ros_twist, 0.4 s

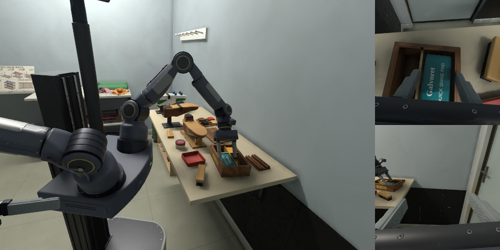R 174 -480 1091, 91 42 -7, 42 -89 16, 110. L 537 129 893, 15 -58 -80, -97 -26 0, 64. Base. Camera 418 -653 1358, -10 92 -38, 99 12 5

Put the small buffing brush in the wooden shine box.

right_twist: {linear: {x: 0.000, y: 0.000, z: 0.000}, angular: {x: 0.00, y: 0.00, z: 0.00}}
right_gripper: {position: 0.110}
left_twist: {linear: {x: 0.000, y: 0.000, z: 0.004}, angular: {x: 0.00, y: 0.00, z: 0.00}}
left_gripper: {position: 0.064}
cmd_vel: {linear: {x: 0.000, y: 0.000}, angular: {z: 0.000}}
